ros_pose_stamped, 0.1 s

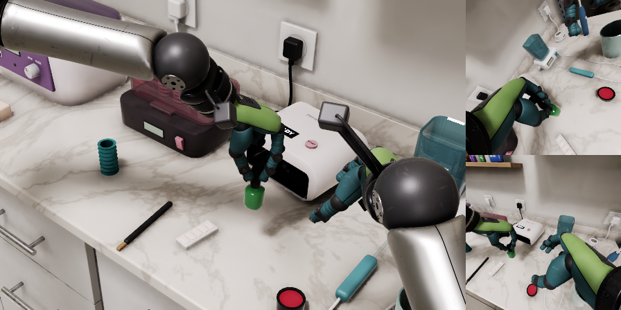R 563 -73 215, 3 59 -81, 100 6 8, 60, tips 15 10 124, 24 84 126, 6 85 125, -10 40 66, -21 39 60. L 611 85 145, 0 -1 -100, -89 45 -1, 6, tips 14 -36 124, 24 -55 125, 5 -57 124, -10 -43 56, -22 -42 51. Camera 21 -349 709, 63 51 -59, 64 -77 2
right_pose: {position: {x: 0.5625, y: -0.0730, z: 0.2151}, orientation: {x: -0.644, y: -0.699, z: -0.238, w: 0.200}}
right_gripper: {position: 0.0597}
right_thumb: {thumb_x: 0.0151, thumb_y: 0.0098, thumb_z: 0.1244}
right_index: {index_x: 0.0238, index_y: 0.0843, index_z: 0.1256}
right_middle: {middle_x: 0.0060, middle_y: 0.0846, middle_z: 0.1254}
right_ring: {ring_x: -0.0097, ring_y: 0.0405, ring_z: 0.0656}
right_little: {little_x: -0.0215, little_y: 0.0389, little_z: 0.0595}
left_pose: {position: {x: 0.6107, y: 0.0850, z: 0.1453}, orientation: {x: 0.526, y: -0.851, z: 0.006, w: 0.002}}
left_gripper: {position: 0.0056}
left_thumb: {thumb_x: 0.0144, thumb_y: -0.0357, thumb_z: 0.1236}
left_index: {index_x: 0.0243, index_y: -0.0553, index_z: 0.1250}
left_middle: {middle_x: 0.0055, middle_y: -0.0574, middle_z: 0.1245}
left_ring: {ring_x: -0.0103, ring_y: -0.0427, ring_z: 0.0555}
left_little: {little_x: -0.0222, little_y: -0.0422, little_z: 0.0507}

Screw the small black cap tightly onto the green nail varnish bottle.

right_pose: {position: {x: 0.5796, y: -0.0419, z: 0.1949}, orientation: {x: -0.632, y: -0.646, z: -0.329, w: 0.274}}
right_gripper: {position: 0.0604}
right_thumb: {thumb_x: 0.0152, thumb_y: 0.0096, thumb_z: 0.1244}
right_index: {index_x: 0.0238, index_y: 0.0842, index_z: 0.1256}
right_middle: {middle_x: 0.0065, middle_y: 0.0847, middle_z: 0.1254}
right_ring: {ring_x: -0.0097, ring_y: 0.0405, ring_z: 0.0654}
right_little: {little_x: -0.0205, little_y: 0.0385, little_z: 0.0601}
left_pose: {position: {x: 0.6182, y: 0.0842, z: 0.1592}, orientation: {x: 0.679, y: -0.734, z: 0.006, w: 0.000}}
left_gripper: {position: 0.0000}
left_thumb: {thumb_x: 0.0170, thumb_y: -0.0526, thumb_z: 0.1173}
left_index: {index_x: 0.0216, index_y: -0.0463, index_z: 0.1215}
left_middle: {middle_x: 0.0054, middle_y: -0.0491, middle_z: 0.1211}
left_ring: {ring_x: -0.0104, ring_y: -0.0429, ring_z: 0.0552}
left_little: {little_x: -0.0215, little_y: -0.0414, little_z: 0.0512}
